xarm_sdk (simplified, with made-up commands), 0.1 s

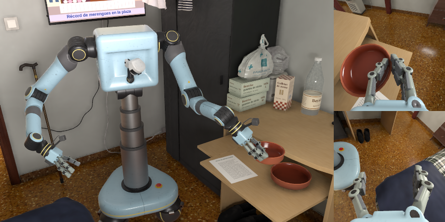R 357 -330 69, 35 72 -59, 93 -25 25, 104. L 718 423 195, 55 54 -64, 60 -78 -14, 6. Camera 1650 -243 876, -88 25 -40, 28 96 -3
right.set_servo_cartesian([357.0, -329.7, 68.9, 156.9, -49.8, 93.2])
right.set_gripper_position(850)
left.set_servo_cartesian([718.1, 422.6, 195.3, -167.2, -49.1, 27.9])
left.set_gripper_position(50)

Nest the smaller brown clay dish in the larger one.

right.set_servo_cartesian([357.3, -329.7, 45.5, 156.8, -49.8, 93.3])
left.set_servo_cartesian([717.7, 423.2, 172.8, -166.6, -49.1, 27.5])
left.set_gripper_position(3)
